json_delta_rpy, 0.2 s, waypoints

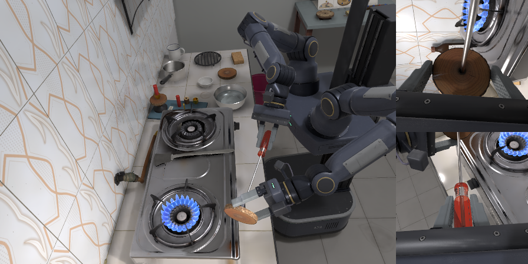R 379 357 270, 35 60 -72, 87 -50 0, 25. L 486 551 227, 93 7 -35, -35 1 -94, 92. Base. Camera 569 955 932, 1 -73 -69, -99 8 -11

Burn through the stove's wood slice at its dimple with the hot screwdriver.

{"right": {"position": {"x": 2.1, "y": 2.2, "z": -0.8}, "rotation": {"roll": 0.2, "pitch": -0.2, "yaw": -0.1}, "grip": 0.00}, "left": {"position": {"x": -1.0, "y": -4.7, "z": 0.7}, "rotation": {"roll": -0.3, "pitch": -0.1, "yaw": -0.6}, "grip": 0.75}, "base": {"forward": -0.1, "left": 0.0, "turn_left": 0.0}}
